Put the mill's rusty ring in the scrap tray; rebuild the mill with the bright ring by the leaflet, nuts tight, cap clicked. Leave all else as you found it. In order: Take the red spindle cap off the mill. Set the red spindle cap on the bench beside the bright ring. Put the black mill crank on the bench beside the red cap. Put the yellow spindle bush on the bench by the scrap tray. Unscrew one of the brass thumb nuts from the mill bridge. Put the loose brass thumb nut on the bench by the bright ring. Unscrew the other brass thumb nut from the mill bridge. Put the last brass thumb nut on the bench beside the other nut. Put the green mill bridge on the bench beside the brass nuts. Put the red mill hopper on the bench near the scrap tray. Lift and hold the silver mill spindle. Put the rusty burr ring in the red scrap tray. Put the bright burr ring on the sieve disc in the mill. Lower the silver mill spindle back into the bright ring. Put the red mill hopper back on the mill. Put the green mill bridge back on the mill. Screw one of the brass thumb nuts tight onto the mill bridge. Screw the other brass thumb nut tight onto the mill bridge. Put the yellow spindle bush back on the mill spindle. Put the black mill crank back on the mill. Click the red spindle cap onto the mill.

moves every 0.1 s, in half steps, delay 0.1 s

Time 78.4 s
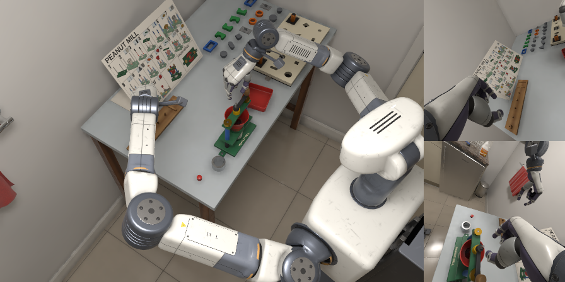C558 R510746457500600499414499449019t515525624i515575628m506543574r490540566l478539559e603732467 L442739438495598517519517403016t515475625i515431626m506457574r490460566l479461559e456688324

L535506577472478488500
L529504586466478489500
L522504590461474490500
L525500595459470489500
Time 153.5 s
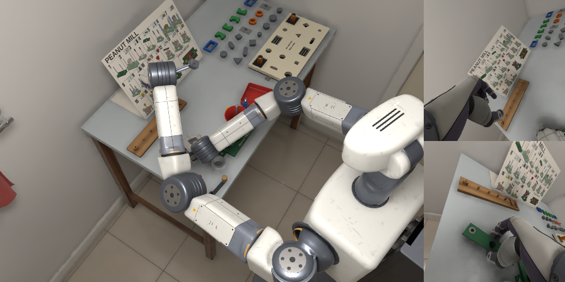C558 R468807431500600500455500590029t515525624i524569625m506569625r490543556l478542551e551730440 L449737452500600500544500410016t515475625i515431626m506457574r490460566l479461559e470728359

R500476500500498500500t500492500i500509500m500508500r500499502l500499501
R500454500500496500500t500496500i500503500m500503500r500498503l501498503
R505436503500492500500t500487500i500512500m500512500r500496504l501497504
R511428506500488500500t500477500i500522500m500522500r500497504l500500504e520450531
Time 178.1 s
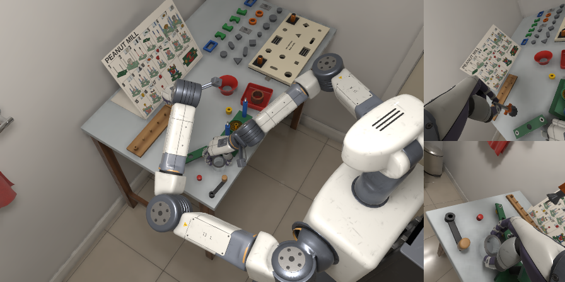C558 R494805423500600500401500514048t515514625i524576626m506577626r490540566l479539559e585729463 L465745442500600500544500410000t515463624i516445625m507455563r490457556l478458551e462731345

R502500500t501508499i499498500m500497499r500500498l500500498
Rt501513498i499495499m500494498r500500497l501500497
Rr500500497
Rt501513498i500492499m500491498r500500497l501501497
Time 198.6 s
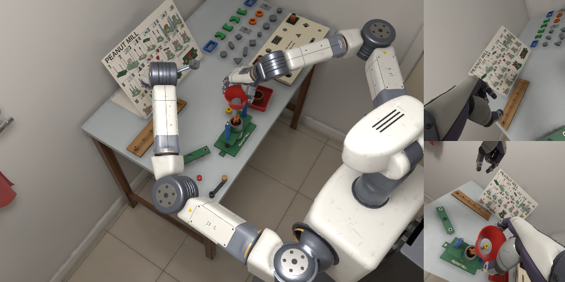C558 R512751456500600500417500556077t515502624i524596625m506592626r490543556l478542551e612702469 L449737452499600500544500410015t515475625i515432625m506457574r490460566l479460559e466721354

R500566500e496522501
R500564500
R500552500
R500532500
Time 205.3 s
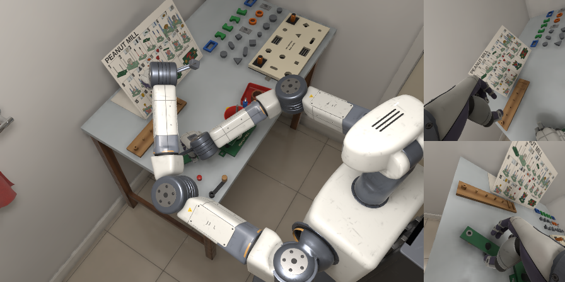C558 R468801431500600500455500589047t515516624i523578625m506578625r490540566l479539560e553730442 L449737452499600500544500410015t515475625i515432625m506457574r490460566l479460559e466721354

R502528498
R502522498
R500514498
hold
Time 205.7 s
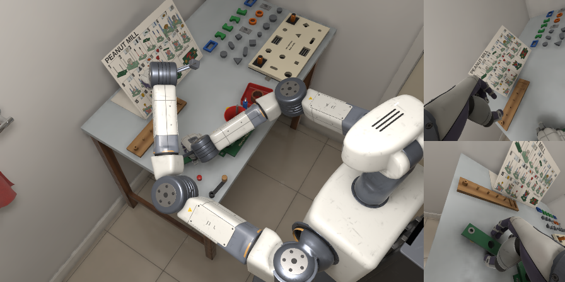C558 R468806431501600500455500589047t515516624i523578625m506578625r490540566l479539560e553733441 L449737452499600500544500410015t515475625i515432625m506457574r490460566l479460559e466721354

R500500500
Rt500506500i500494500m500494500
Rt500512500i500488500m500488500
Rt500511500i500488500m500488500
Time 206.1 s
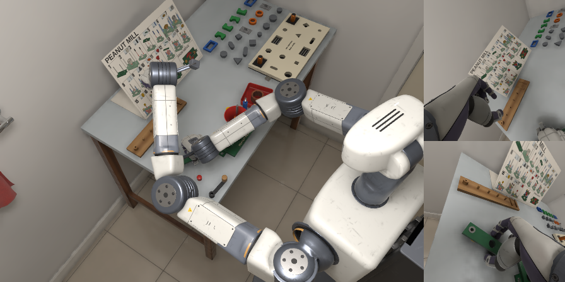C558 R468807431500600500455500589040t515519624i524574625m506574625r490540566l479539560e553733441 L449737452499600500544500410015t515475625i515432625m506457574r490460566l479460559e466721354

Rt500501500i500499500m500499500
Rt500503499i500501499m500500499r500500499l500500499
Rt501511497i499498499m500498498r500500497l500500497
Rt501513497i499495499m500495498
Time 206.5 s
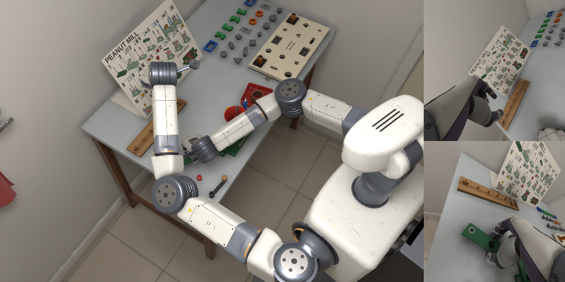C558 R468807431500600500455500589030t515524624i524570625m506569625r490540566l479539559e553733441 L449737452499600500544500410015t515475625i515432625m506457574r490460566l479460559e466721354

Ri499494499m500494498r500500497l501500497
Rt501512497i500491498m500492497r500500497
Rr500500497l501500498
Rt500513497m499492498r500500497l500500498
Ri499493499l500500498
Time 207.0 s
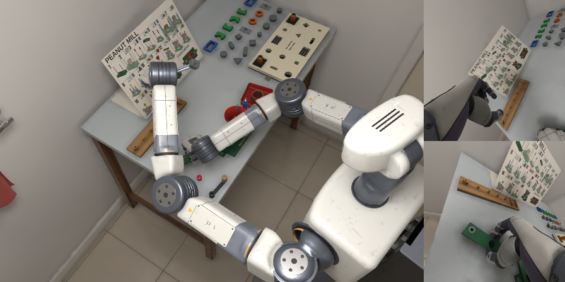C558 R468807431500600500455500589028t515526624i524568625m507568624r490540561l479539555e553733441 L449737452499600500544500410015t515475625i515432625m506457574r490460566l479460559e466721354

R500488500r500501497l500500498
R500468500500498500500
R502438502500492500500e512460523
R507412506500484500500t501514497i499493498m500493498r500501499l500501499e519442535
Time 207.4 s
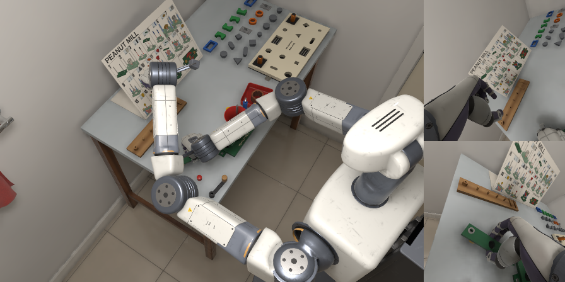C558 R468804431500600500455500589028t515526624i524568625m506568625r490540558l479539553e553732441 L449737452499600500544500410015t515475625i515432625m506457574r490460566l479460559e466721354

R516398510500482500500e528436541
R524396513500480500500e536436542
R533398519500480500500r500501499l500501499
R540404525498480500500
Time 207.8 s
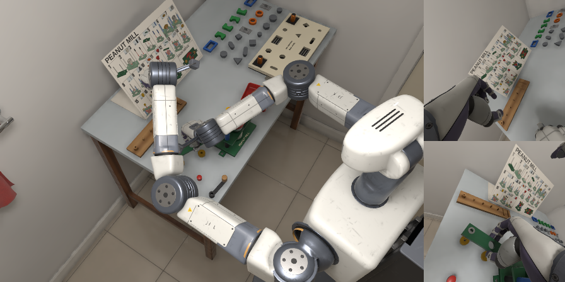C558 R471784432500600500444500583027t515525624i524568625m506568625r490541557l478540552e558719449 L449737452499600500544500410015t515475625i515432625m506457574r490460566l479460559e466721354

R551410529498480500500
R560416535500480500500r499501499l500501500
R569424541500480500500e589456545
R575436544500480498500e594462540
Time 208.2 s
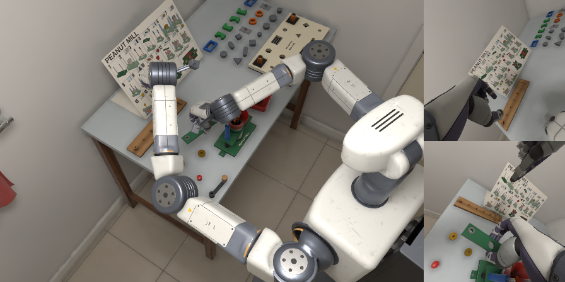C558 R481765438500600500433500574027t515525624i524568625m506568625r490542556l478541551e572710459 L449737452499600500544500410015t515475625i515432625m506457574r490460566l479460559e466721354

R582448548500480498500e603472536
R585462551498480500500e614486532
R587476553498482500500
R583496550500482500500
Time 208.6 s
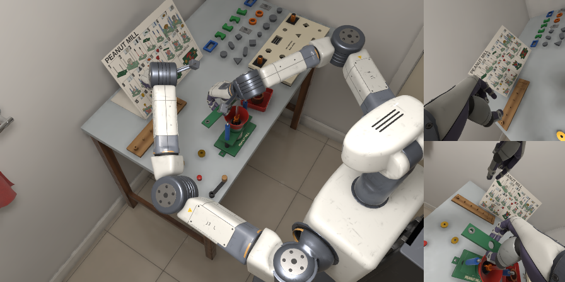C558 R498754448500600500423500564027t515525624i524568625m506568625r490543556l478542551e594704467 L449737452499600500544500410015t515475625i515432625m506457574r490460566l479460559e466721354

R566516536500486500500
R535528520500492500500
R511526506500496498500
R500514502
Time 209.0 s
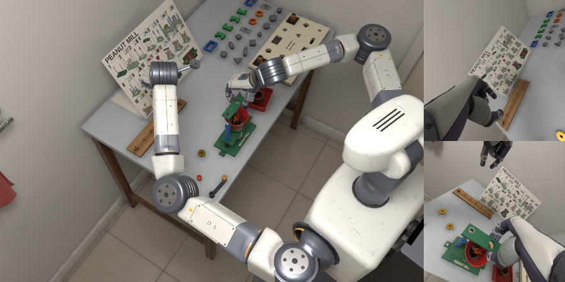C558 R512756456500600500417500556027t515525624i524568625m506568625r490543556l478542551e611707469 L449737452499600500544500410015t515475625i515432625m506457574r490460566l479460559e466721354

hold
hold
hold
R500502500500500502500
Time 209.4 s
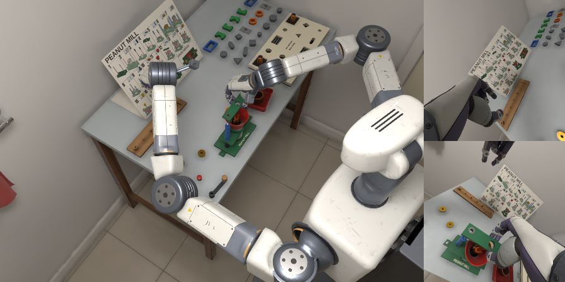C558 R511758456501600500417500555027t515525624i524568625m506568625r490543556l478542551e611707469 L449737452499600500544500410015t515475625i515432625m506457574r490460566l479460559e466721354

R500506500
R500510500502500502500
R500510500
R500510500
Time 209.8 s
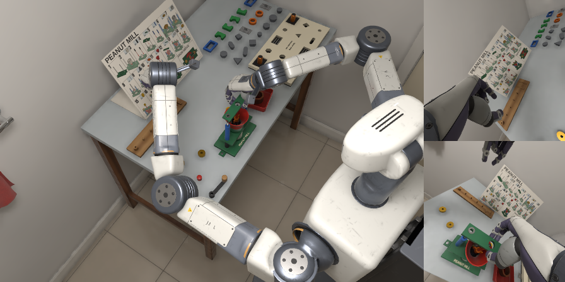C558 R511759456499600500417499555027t515525624i524568625m506568625r490543556l478542551e612708469 L449737452499600500544500410015t515475625i515432625m506457574r490460566l479460559e466721354

R500510500
R500512500
R500512500
R500510500
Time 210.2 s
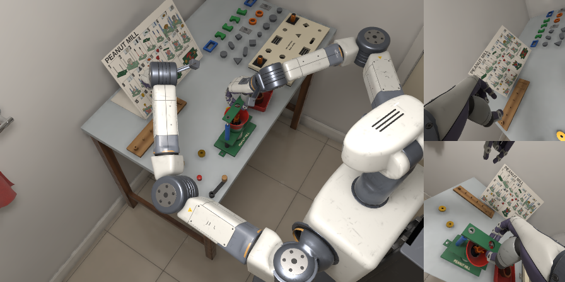C558 R511761456499600501417499555027t515525624i524568625m506568625r490543556l478542551e612709470 L449737452499600500544500410015t515475625i515432625m506457574r490460566l479460559e466721354

R500510500
R500510500
R500510500e500498500
R500510500
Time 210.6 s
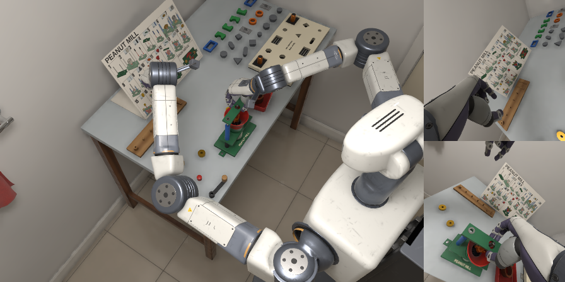C558 R511764456499600501417499555027t515525624i524568625m506568625r490543556l478542551e612711470 L449737452499600500544500410015t515475625i515432625m506457574r490460566l479460559e466721354

R500510500
R500510500
R500510500
R500508500
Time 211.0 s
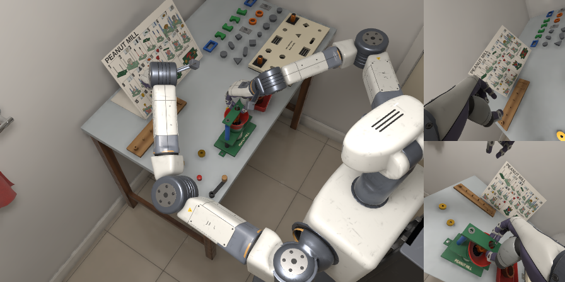C558 R511766456499600501417499555027t515525624i524568625m506568625r490543556l478542551e612711470 L449737452499600500544500410015t515475625i515432625m506457574r490460566l479460559e466721354

hold
hold
hold
R500502500
R498506500
